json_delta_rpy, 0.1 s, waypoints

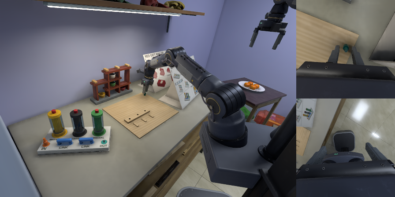R 441 -64 485, 0 0 -100, 0 -100 0, 110. L 581 567 45, 5 13 -99, 93 -36 0, 33. Base. Camera -482 463 603, 86 6 -50, 12 -99 8

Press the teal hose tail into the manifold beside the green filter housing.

{"right": {"position": {"x": -0.4, "y": 0.0, "z": 0.2}, "rotation": {"roll": 0.1, "pitch": -0.1, "yaw": 0.0}}, "left": {"position": {"x": 0.5, "y": 0.0, "z": -3.4}, "rotation": {"roll": 0.1, "pitch": -0.3, "yaw": 0.2}}, "base": {"forward": 0.7, "left": -0.5, "turn_left": 0.0}}
